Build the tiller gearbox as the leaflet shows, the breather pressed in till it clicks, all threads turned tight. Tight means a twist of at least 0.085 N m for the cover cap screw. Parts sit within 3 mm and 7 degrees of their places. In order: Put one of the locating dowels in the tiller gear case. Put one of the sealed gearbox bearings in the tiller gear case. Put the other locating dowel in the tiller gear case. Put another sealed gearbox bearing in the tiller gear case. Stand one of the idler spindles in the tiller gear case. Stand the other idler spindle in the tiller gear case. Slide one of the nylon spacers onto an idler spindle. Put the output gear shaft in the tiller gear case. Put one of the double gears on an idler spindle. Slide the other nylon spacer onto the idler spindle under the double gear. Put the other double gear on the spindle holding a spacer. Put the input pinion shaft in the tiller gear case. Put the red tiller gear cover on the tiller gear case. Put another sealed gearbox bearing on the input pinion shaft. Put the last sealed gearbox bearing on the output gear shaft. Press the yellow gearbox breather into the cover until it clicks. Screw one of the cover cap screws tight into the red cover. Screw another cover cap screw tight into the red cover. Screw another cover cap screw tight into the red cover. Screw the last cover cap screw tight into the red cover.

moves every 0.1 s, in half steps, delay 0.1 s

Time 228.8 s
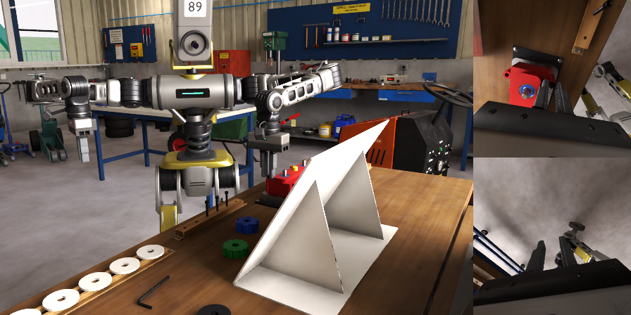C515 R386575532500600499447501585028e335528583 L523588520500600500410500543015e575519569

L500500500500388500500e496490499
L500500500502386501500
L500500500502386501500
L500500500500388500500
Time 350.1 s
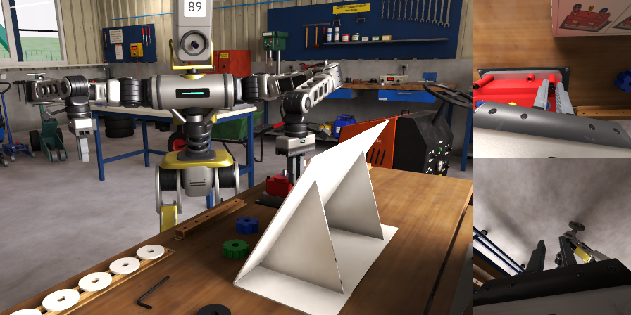C515 R386575531500600499447501585028e335528583 L541588508500600500447500415015e576519570

L498500499500388500500
L500500500500386500500
L500500500500386500500e497490501
L500500500498388499500
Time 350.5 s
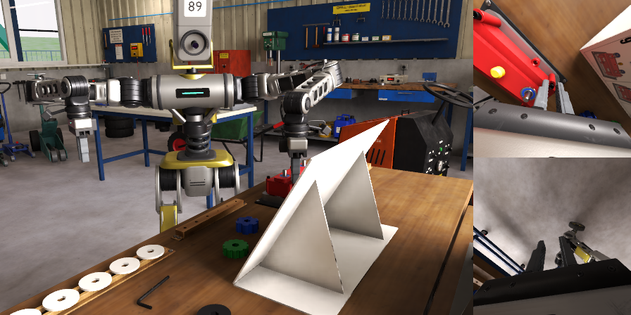C515 R386575532500600500447501585028e335528583 L541588508500600500518500402015e575517569

L500500500498388499500
L500500500500388500500
L502500501499388502500e496488499
L500500500500388500500
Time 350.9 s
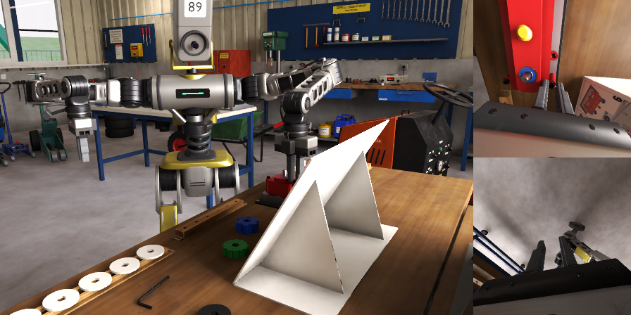C515 R386575531500600499447501585028e335528583 L541588508500600500585500447015e575516569

L499498502500388500500
L500500500500388500500
L500500500498386499500
L500500500498386499500e496490499
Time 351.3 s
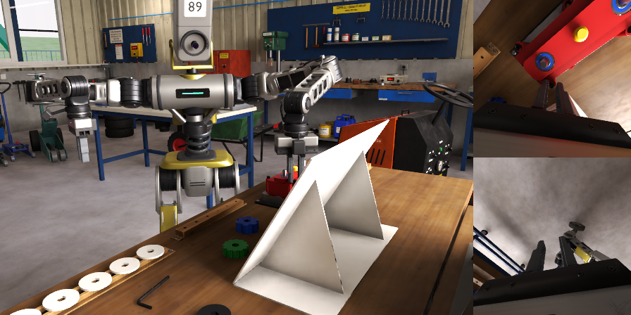C515 R386575532500600499447501585028e335528583 L541588508501600500596500527015e574514569

L500500500500388500500
L500500500499388502500e502506501
L500502500500388500500
L500500500500388500500
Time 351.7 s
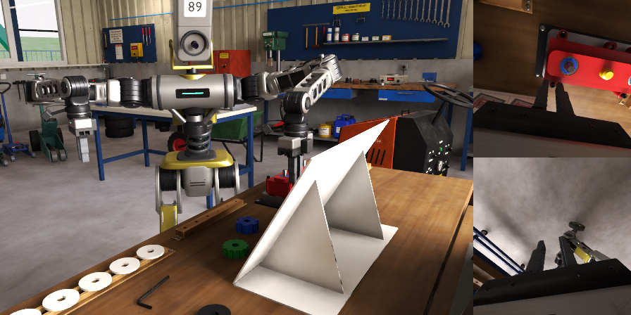C515 R386575532500600500447501585028e335528583 L541588508500600500545500589015e574514569

L498498499500388500500
L500500500500388500500
L502502501500386500500e502502501
L500500500500386500500
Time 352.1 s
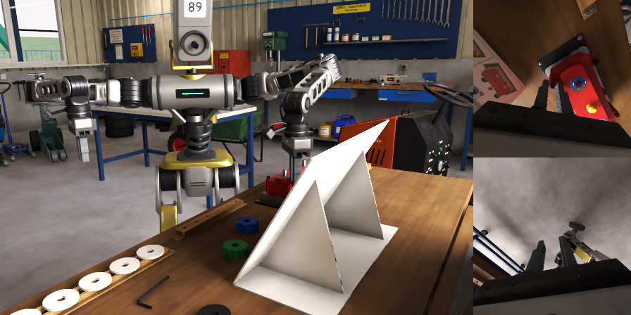C515 R386575531500600499447501585028e335528583 L541588508501600500464500593015e574514569

L499500502500412500500
L500500500500458500500
hold
L500500500500500500500
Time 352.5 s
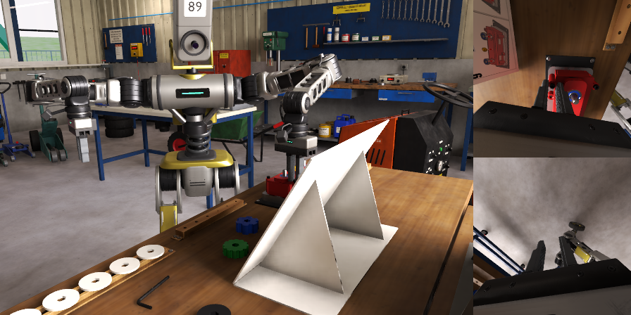C515 R386575532500600499447501585028e335528583 L541588508500600500430500572015e574513569

L500500500500500500485
hold
hold
hold
L501500498498526499500
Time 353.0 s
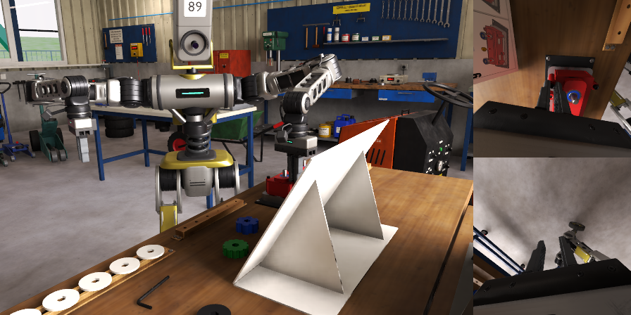C515 R386575532500600499447501585028e335528583 L541588508500600500430500572009e574513569

L501500498498570499500
L501500498500600500500
L501500498500610500500
L501500498500612500500
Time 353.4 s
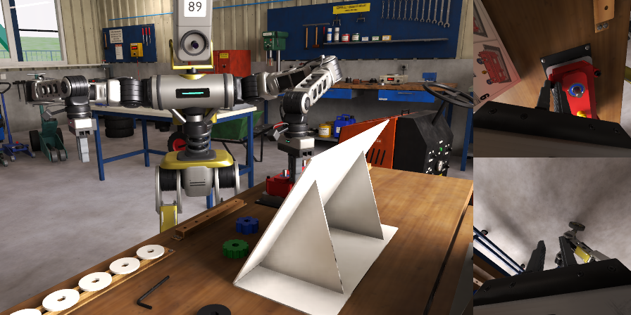C515 R386575532500600499447501585028e335528583 L541588508500600500477500597009e575515569

L501500498500614500500e502506501
L501500498500614500500
L501500498500612500500
L501500498500612500500
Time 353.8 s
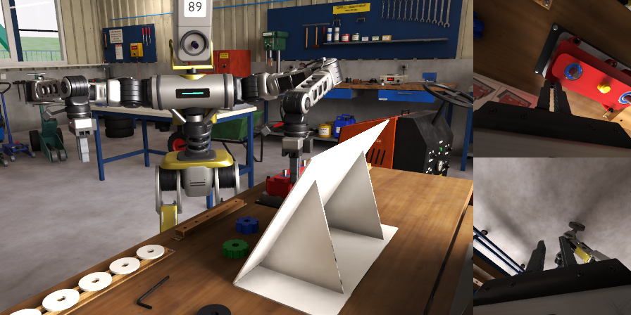C515 R386575532500600499447501585028e335528583 L541588508500600500557500582009e575517569

L501500498500614500500e500500500
L501500498500614500500
L501500498498612499500
L501500498498612499500
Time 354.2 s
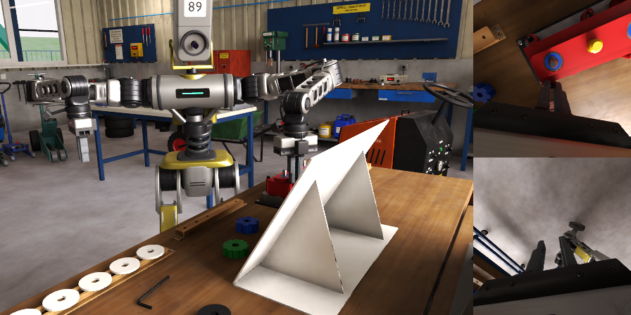C515 R386575532500600499447501585028e335528583 L541588508500600500599500513009e575518570

L501500498500612500500
L501500498500612500500e500502500
L501500498500614500500
L501498498500614500500
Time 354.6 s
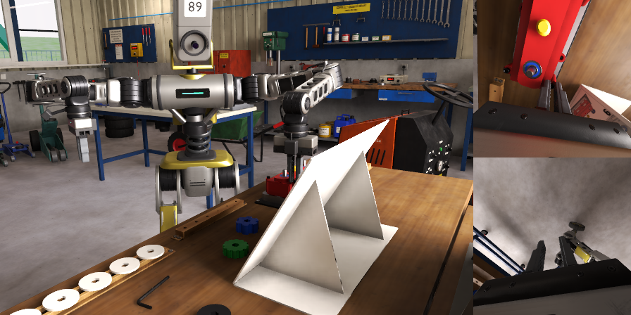C515 R386575532500600499447501585028e335528583 L541588508500600500576500435009e576520570

L501498498500612500500
L503498499500612500500
L503498499500614500500e500498500
L501498498500614500500
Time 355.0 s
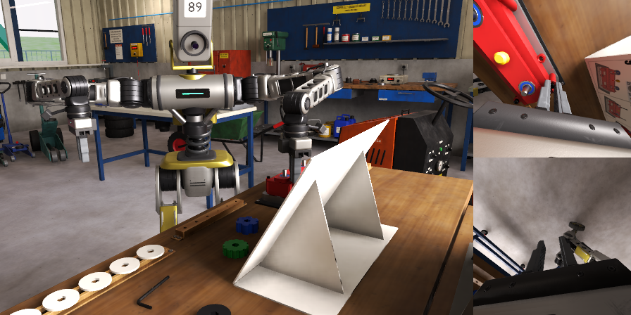C515 R386575532500600499447501585028e335528583 L541588508500600500503500400009e576521570

L501498498500612500500
L501498498500612500500
L503498499500612500500
L503498499498612499500e500498500
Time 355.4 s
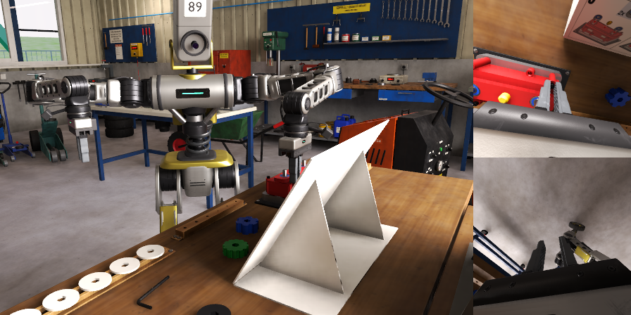C515 R386575532500600499447501585028e335528583 L541588508500600500428500431009e576522570

L503498499498614499500
L501498498501614498500
L501498498501612498500
L501498498500588500500
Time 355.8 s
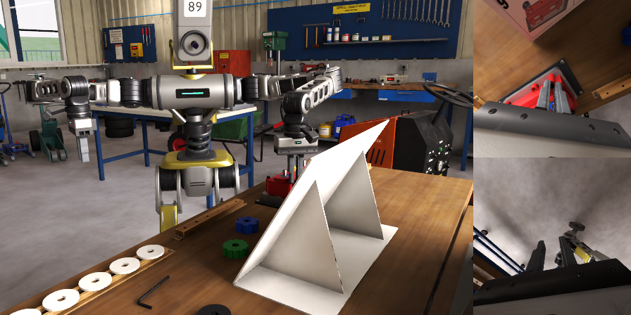C515 R386575532500600499447501585028e335528583 L541588508500600500400500508009e576523570

L503498499498544499500
hold
hold
L501498498500498500510
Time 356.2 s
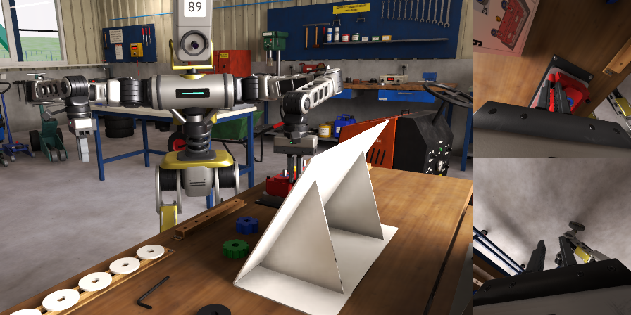C515 R386575532500600499447501585028e335528583 L541588508500600500407500537009e577523570

L501498498500498500506
hold
hold
L500500500500492500500
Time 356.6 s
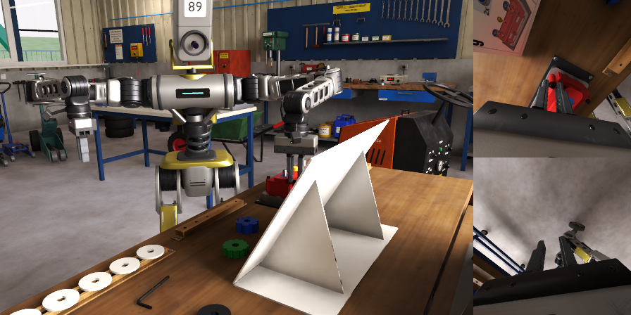C515 R386575531500600499447501585028e335528583 L541588508500600500407500536015e577523570

L500500500500454500500
L500500500500412500500e498492499
L499500502500392500500
L500500500498388499500
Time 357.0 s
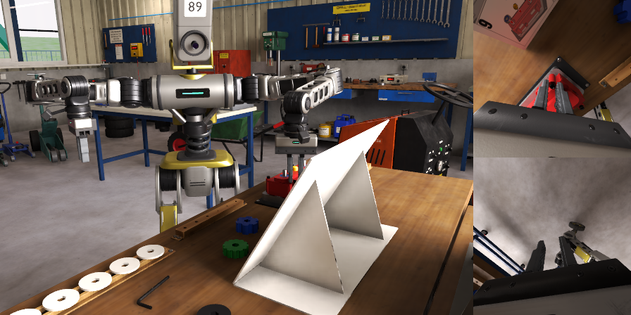C515 R386575531500600499447501585028e335528583 L541587508500600500400500494015e576522570

L500502500500386500500
L500500500499386502500e498492499
L500500500499388502500
L500500500500388500500
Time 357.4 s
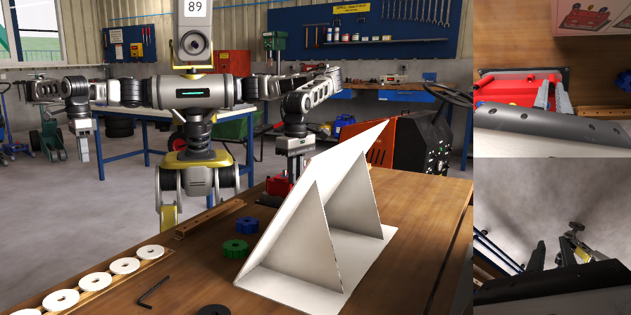C515 R386576532500600500447501585028e335528583 L541588508500600500438500422015e576521570

L500500500500388500500
L500500500500388500500e498492499
L500500500498388499500
L500500500498386499500
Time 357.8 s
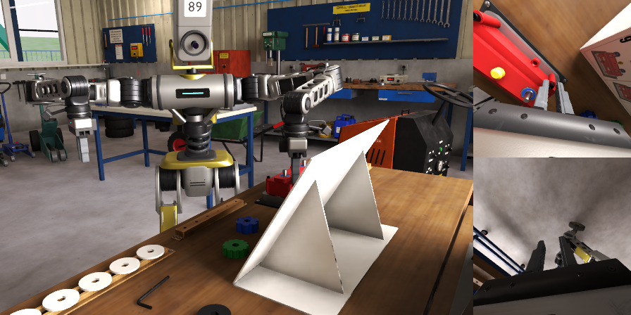C515 R386575531500600499447501585028e335528583 L541588508500600500516500401015e576520570

L499500502500386500500
L500498500499388502500e498494499
L500498500499388502500
L500500500500388500500
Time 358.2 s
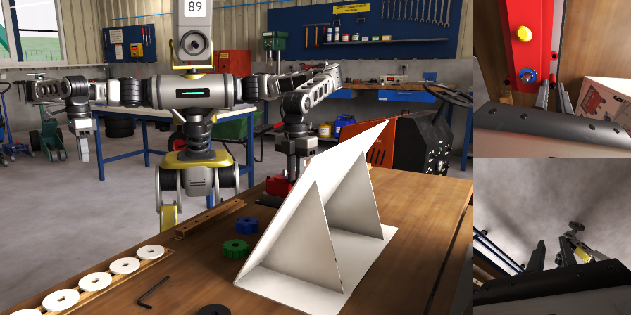C515 R386576532500600500447501585028e335528583 L541587508500600500584500446015e576519570

L500502500500388500500e496488499
L500500500500386500500
L500498500500386500500
L500500500500388500500
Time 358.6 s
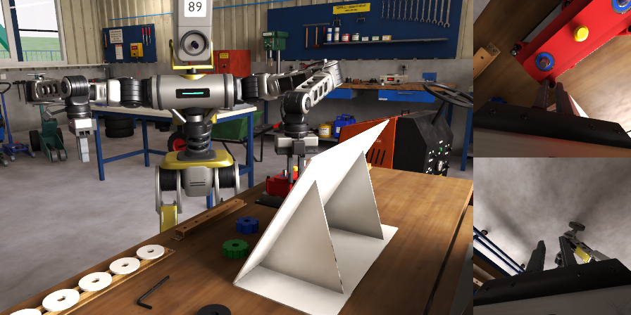C515 R386575532500600499447501585028e335528583 L541587508500600500596500526015e575518570

L500500500500388500500
L500500500500388500500
L500500500500388500500e496490499
L500500500500386500500
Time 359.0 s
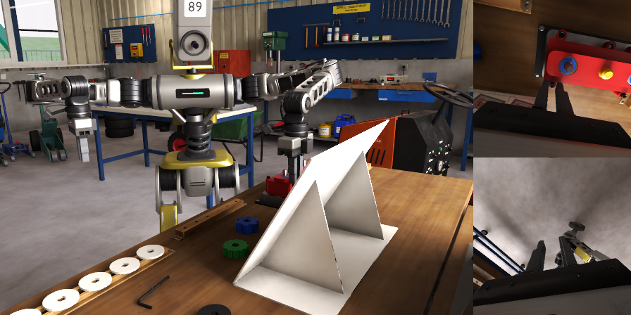C515 R386575532500600499447501585028e335528583 L541588508500600500546500589015e575517570

L500500500500386500500
L500500500500388500500e496490499
L500500500500388500500
L500500500500394500500
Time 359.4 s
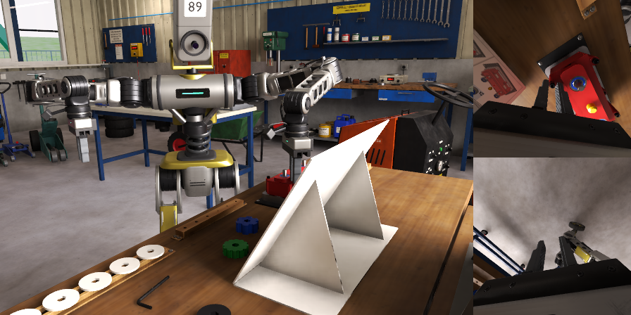C515 R386575531500600499447501585028e335528583 L541587508500600500464500593015e574514569

L500500500500434500500
L500500500500476500500
hold
L500500500500500500485
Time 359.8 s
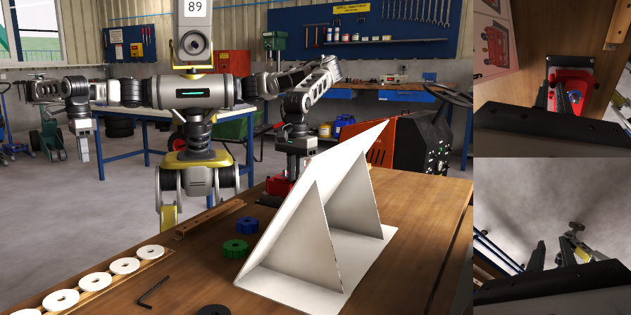C515 R386575532500600499447501585028e335528583 L541588508500600500430500572015e574514569

hold
hold
hold
L501500498498508499500
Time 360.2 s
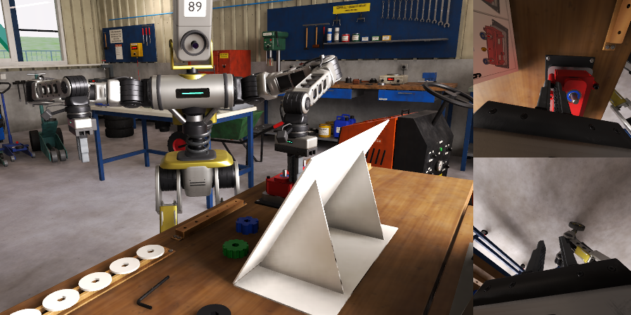C515 R386575532500600499447501585028e335528583 L541588508500600500430500572008e574514569

L501500498498546499500
L501500498500588500500e500502500
L501500498500610500500
L501500498500612500500
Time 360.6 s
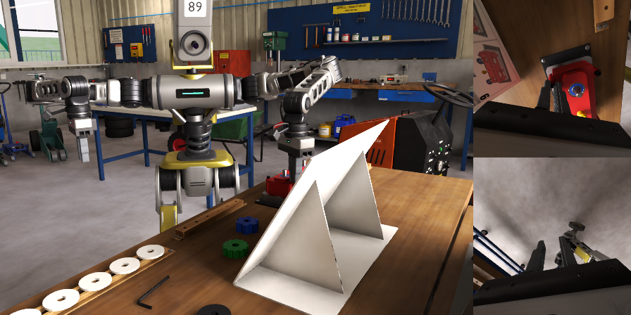C515 R386575532500600499447501585028e335528583 L541588508500600500478500597008e574515569

L501500498500612500500
L501500498500614500500
L501500498500614500500e502504501
L501500498500612500500
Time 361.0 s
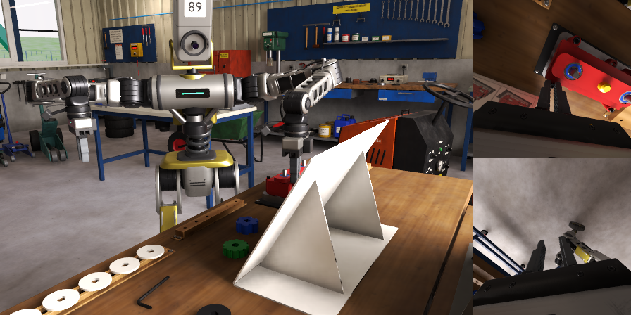C515 R386575532500600499447501585028e335528583 L541588508500600500558500582008e575517569

L501500498498612499500
L501500498498612499500
L501500498500612500500e500502500
L501500498500614500500
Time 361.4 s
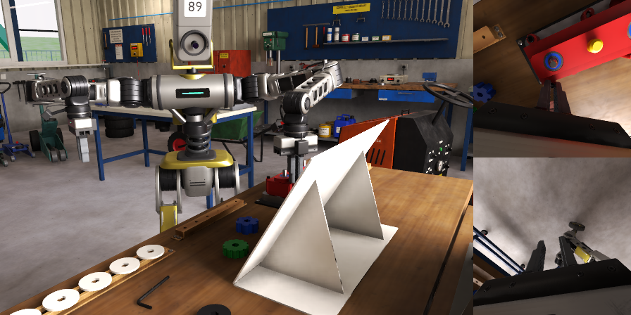C515 R386575532500600500447501585028e335528583 L541588508500600500599500513008e575518570

L501500498500614500500
L503500499500612500500
L503500499500612500500
L503498499500614500500e500500500
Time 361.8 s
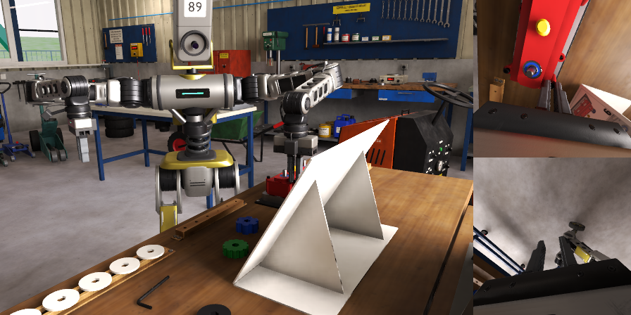C515 R386575532500600499447501585028e335528583 L541588508500600500576500435008e576520570

L503498499498614499500
L503498499498612499500
L503498499500612500500
L503498499501612498500
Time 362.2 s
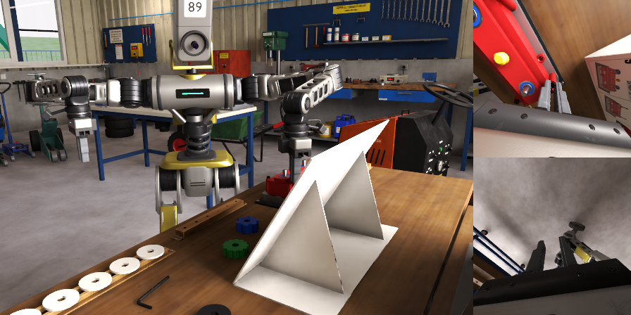C515 R386575532500600499447501585028e335528583 L541588508500600500502500400008e576521570

L503498499501612498500e500500500
L503498499500612500500
L503498499500614500500
L503498499500614500500
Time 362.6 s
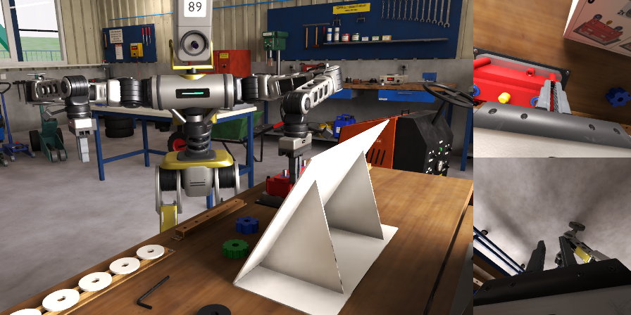C515 R386575531500600499447501585028e335528583 L541588508500600500427500431008e576522570

L503498499498612499500e500498500
L503498499498612499500
L501498498498612499500
L501498498501606498500
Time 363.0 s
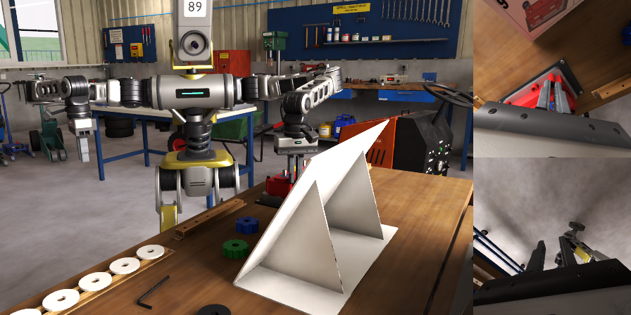C515 R386575532500600499447501585028e335528583 L541588508500600500400500508008e577523570

L501498498501566498500
L501498498498524499500
L501498498498504499500
hold
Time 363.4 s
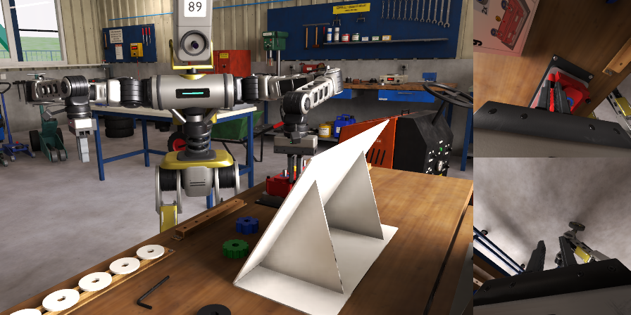C515 R386575532500600499447501585028e335528583 L541588508500600500407500537008e577523570

L501498498500500500510
L501498498500500500507
hold
hold
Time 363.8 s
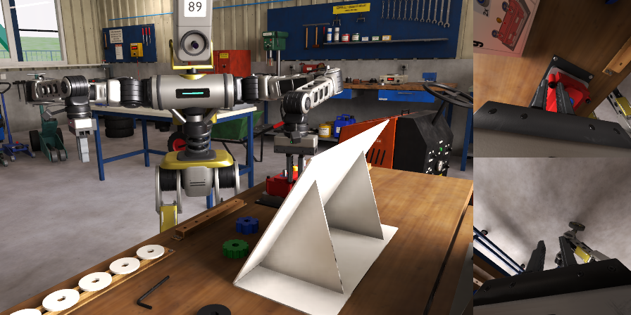C515 R386575531500600499447501585028e335528583 L541587508500600500407500537015e577523570

L500500500500490500500
L500500500500452500500
L500500500500412500500e498492499
L499500502500392500500
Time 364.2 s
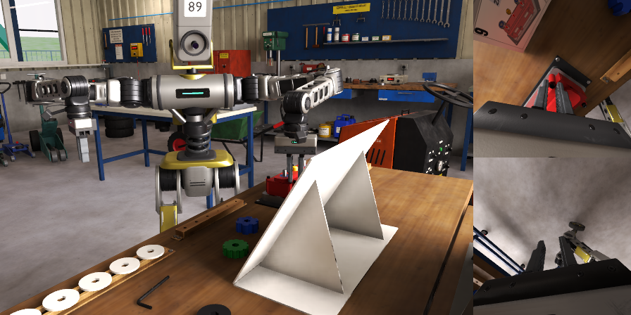C515 R386575532500600499447501585028e335528583 L541588508500600500400500504015e576523570

L500500500498388499500
L502502501500388500500
L500500500499388502500e498492499
L500500500499386502500
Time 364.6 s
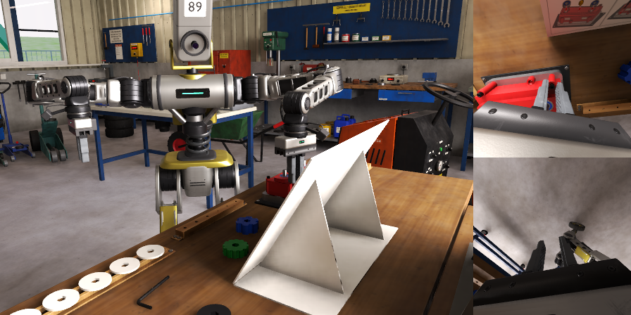C515 R386575532500600500447501585028e335528583 L541588508500600500429500429015e576522570

L500500500500386500500
L500500500500386500500
L500500500500388500500
L500500500500388500500e498492499
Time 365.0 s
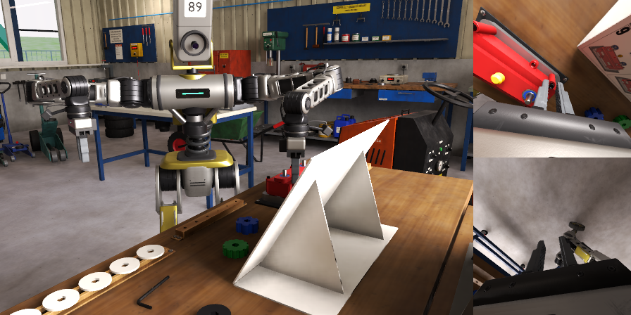C515 R386575531500600499447501585028e335528583 L541588508500600500506500400015e576521570

L500500500500388500500
L500500500498388499500
L500500500498388499500e499492502
L500500500500386500500
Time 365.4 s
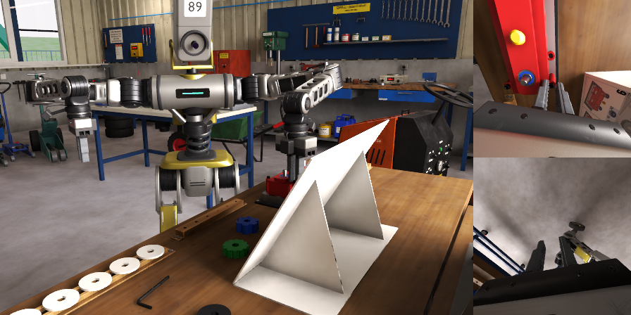C515 R386575532500600500447501585028e335528583 L541588508501600500578499437015e576520570

L499500502500386500500
L500500500500388500500
L500500500500388500500e496488499
L500500500500388500500
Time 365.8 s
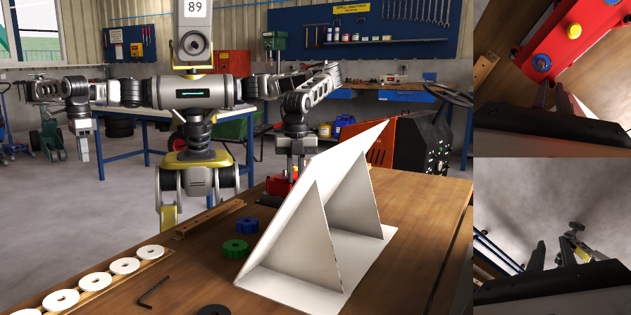C515 R386575532500600499447501585028e335528583 L541588508500600500599500516015e575518570

L498498499498388499500
L500500500498386499500
L500500500500386500500
L500500500499388502500e496488499
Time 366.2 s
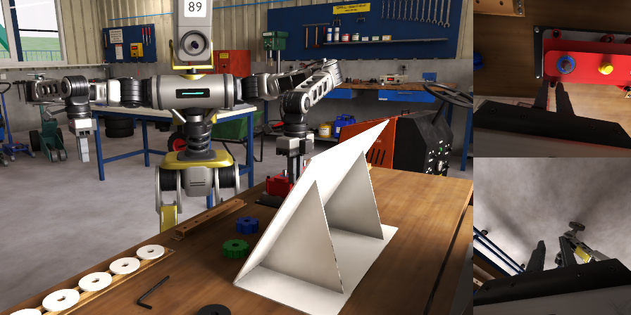C515 R386575532500600499447501585028e335528583 L541588508501600500554500584015e575517570

L500500500500388500500
L500500500500388500500
L500500500500386500500
L500500500500386500500
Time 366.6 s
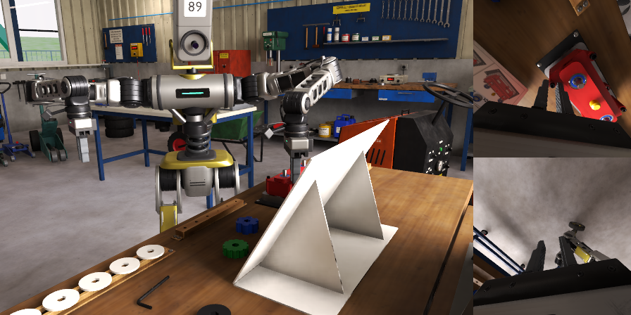C515 R386575532500600500447501585028e335528583 L541588508500600500464500593015e574515569

L500500500500396500500
L500500500500434500500
hold
L500500500500496500500
